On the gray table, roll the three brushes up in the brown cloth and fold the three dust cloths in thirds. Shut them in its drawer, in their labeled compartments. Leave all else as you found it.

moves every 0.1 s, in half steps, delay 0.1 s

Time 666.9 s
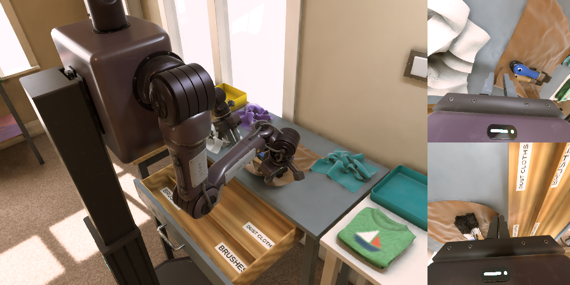C537 R529691441480594527420500440002e474642383 L507697504533590472576457451020e423640481

L496508495501532486500e494494528
L494508498499532484500e490490540
L496508499499530484500e490488540
L496506499500518490500e495492526
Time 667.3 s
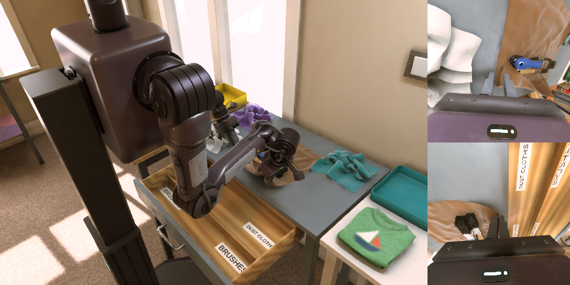C537 R529691441480594527420500440002e474642383 L507700504535586463556449435020e421638487

hold
hold
hold
hold
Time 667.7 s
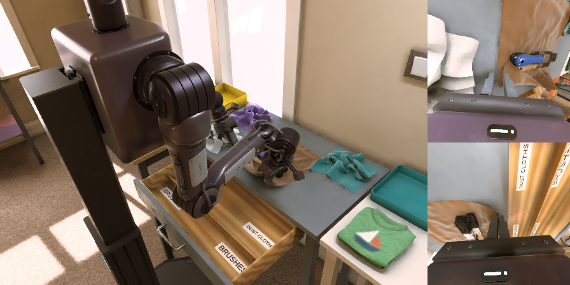C537 R529691441480594527420500440002e474642383 L506701504536585460549447431020e420638490

hold
L503498492
L508498486e502498507
L511498486e503496510
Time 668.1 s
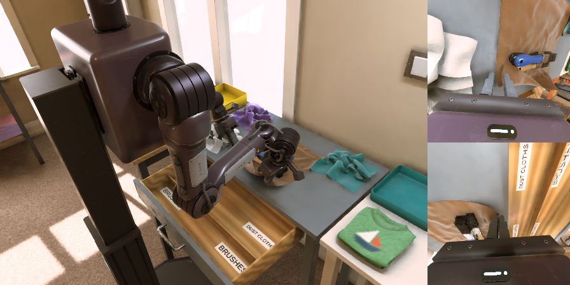C537 R529691441480594527420500440002e474642383 L507701502536584460549447431020e420638490

L510498487e504496508
L509498484
L509498484
L509500484
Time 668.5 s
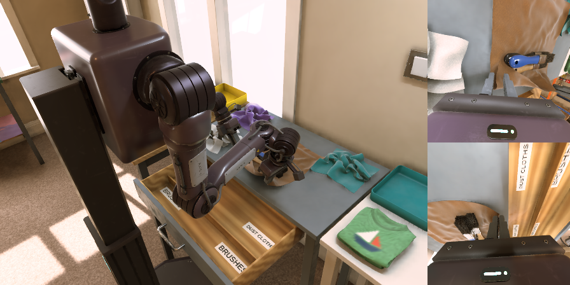C537 R529691441480594527420500440002e474642383 L509700500536585460549447431020e420637490

L508498486
L504498491
hold
hold
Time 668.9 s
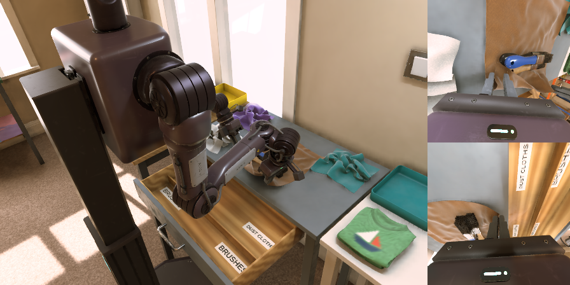C537 R529691441480594527420500440002e474642383 L511701498536585460549447431020e421638489

hold
L498498499502500501496
hold
L501498498500500500500
hold
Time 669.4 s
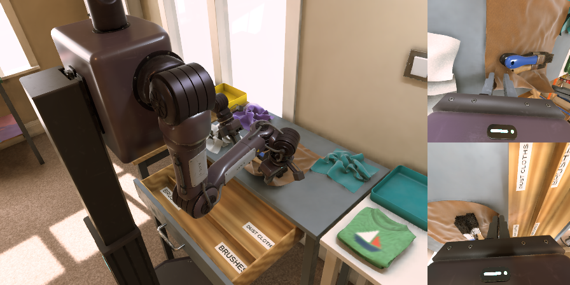C537 R529691441480594527420500440002e474642383 L511701498535585461549447430016e421637489

L498498499500500500496
hold
L498500499500500500497
hold
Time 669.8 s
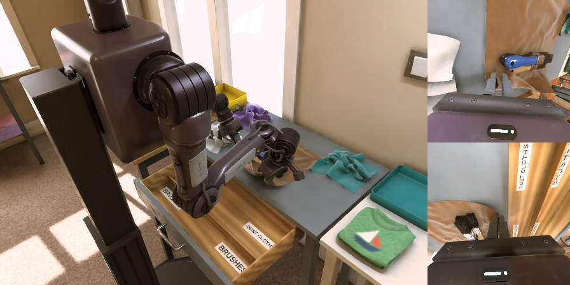C537 R529691441480594527420500440002e474642383 L511701498535585461549447431008e421637489

L498498499500500500497
hold
L498498499500500500497
hold
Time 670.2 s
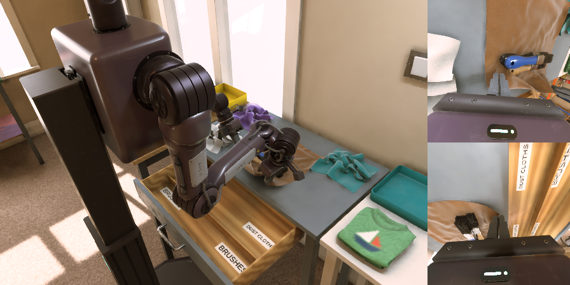C537 R529691441480594527420500440002e474642383 L511701498535585460549447431002e421637490

hold
L500498497500500500505
hold
hold
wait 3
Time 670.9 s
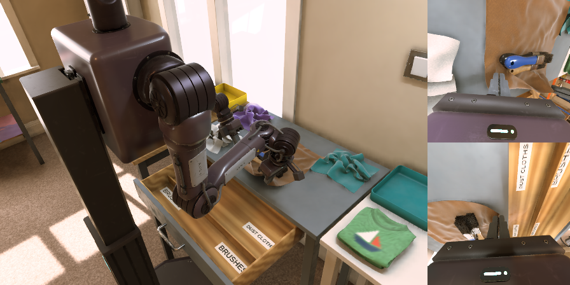C537 R529691441480594527420500440002e474642383 L511701498535585460549447431002e421637490

hold
R510490503497500490500 L491484498502500497500e485500506
R522480507493500480500e508502486 L484470498504500495500e469500514
R526474509491500476500e513502480 L481464498505500494500e464498518
R524476508491502476500e524502475 L483464499504500495500e468496519
